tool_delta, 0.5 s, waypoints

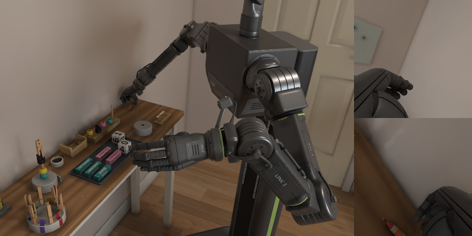R -200 830 1580, 4 99 15, -96 0 27, 12, tips 15 22 90, 14 57 91, 5 36 63, -8 34 55, -18 32 50. L -32 402 596, -75 37 54, 63 17 76, 81, tips 13 10 103, 18 -89 104, 3 -89 105, -11 -90 102, -24 -88 86. Base. Camera 853, 2 49 87, 100 -5 0

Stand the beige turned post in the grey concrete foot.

R533498445477549535501t500500500i500500500m500500499r500500499l500500500 L500500500 B500500500
